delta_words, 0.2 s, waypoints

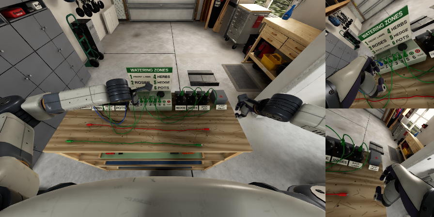R 381 466 321, -10 99 4, 37 0 93, 10, tips 17 30 106, 18 65 107, 7 43 74, -10 40 66, -21 39 60. L -136 452 378, 11 99 2, 22 0 -98, 9, tips 18 -30 106, 18 -64 107, 7 -43 74, -9 -40 66, -21 -39 60. Base. Head 0 53. Camera 1518, 0 80 60, 100 0 0

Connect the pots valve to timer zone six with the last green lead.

R right 0 tipaway 0 open 1t500500500i500500500m500500499r500500500l500500500 L left 51 down 4 near 10 ccw 2 close 1t500500500i500500500m500500500r500500500l499500500 B500500500
